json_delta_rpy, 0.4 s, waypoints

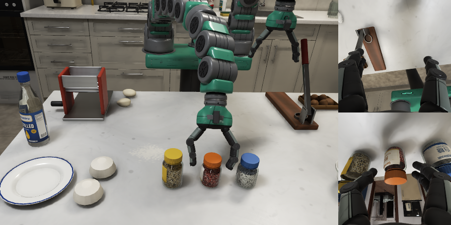R 948 -69 66, 51 -6 -86, 11 99 0, 77, tips 0 -48 146, 12 47 147, -12 47 146. L 603 185 255, 0 0 -100, -19 -98 0, 126, tips 0 75 145, 12 -74 147, -12 -74 147. Camera 1492 -209 510, -88 4 -48, 3 100 3

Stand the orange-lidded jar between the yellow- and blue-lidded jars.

{"right": {"position": {"x": -21.7, "y": 1.9, "z": 89.1}, "rotation": {"roll": 0.1, "pitch": -0.3, "yaw": 0.0}, "grip": 1.00, "thumb": {"thumb_x": 0.0, "thumb_y": -25.8, "thumb_z": 0.2}, "index": {"index_x": 0.0, "index_y": 25.9, "index_z": -0.3}, "middle": {"middle_x": 0.0, "middle_y": 24.2, "middle_z": 0.8}}, "left": {"position": {"x": -0.1, "y": 0.0, "z": 0.0}, "rotation": {"roll": 0.0, "pitch": -0.1, "yaw": 0.0}}}
